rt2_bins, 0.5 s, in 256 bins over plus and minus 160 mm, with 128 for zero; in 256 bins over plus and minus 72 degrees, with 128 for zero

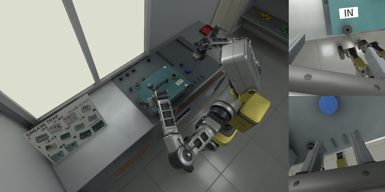R 409 -264 159, 0 0 -100, -25 -97 0, 49. L 363 306 309, 24 -19 -95, -43 -90 7, 110. Base. Camera 90 721 1219, 34 -38 -86, -73 -68 1

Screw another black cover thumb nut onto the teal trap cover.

0 113 173 99 127 128 217 142 128 128 128 128 128 128 0 128 128 128
